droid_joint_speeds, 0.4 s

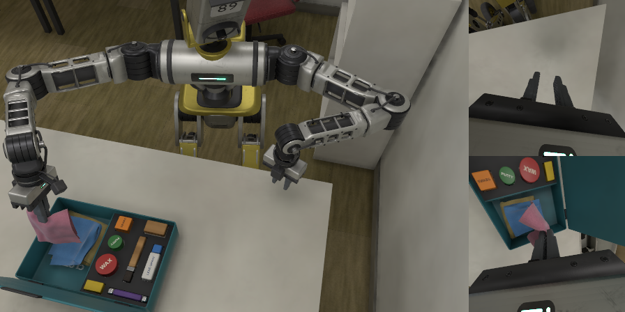R joints 103 67 -87 93 -95 89 -53, 505 -390 239, 31 -5 -95, 93 -18 32, 3. L joints 90 61 -88 133 91 -91 38, 320 205 131, 0 -1 -100, 56 83 0, 28. Torso joints 331. Base. Camera 925 97 1132, -57 -3 -82, -4 100 0

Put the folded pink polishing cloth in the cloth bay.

[-0.08, -0.17, -0.01, -0.32, -0.03, -0.10, -0.15, 1.00, 0.00, 0.00, 0.00, 0.00, 0.00, 0.00, 0.00, 0.74, 0.000, 0.000, 0.000, 0.000]
